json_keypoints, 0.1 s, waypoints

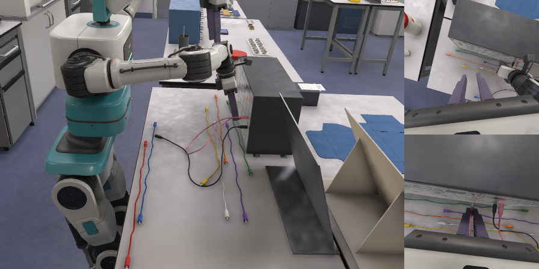R 527 62 958, 28 -1 -96, 0 -100 1, 11. L 442 239 1202, 13 6 -99, 42 -91 0, 30. Base. Camera 323 -1235 1593, 6 87 -48, 100 -3 5
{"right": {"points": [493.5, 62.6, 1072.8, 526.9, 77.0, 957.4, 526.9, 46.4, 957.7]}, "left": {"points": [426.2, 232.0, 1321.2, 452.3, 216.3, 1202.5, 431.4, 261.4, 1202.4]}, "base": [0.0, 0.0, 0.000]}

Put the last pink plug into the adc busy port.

{"right": {"points": [507.6, 63.0, 1071.8, 541.0, 72.6, 956.5, 541.1, 52.3, 956.7]}, "left": {"points": [426.7, 231.8, 1321.2, 452.2, 216.3, 1202.3, 431.6, 261.5, 1202.4]}, "base": [0.1, 0.1, 0.000]}
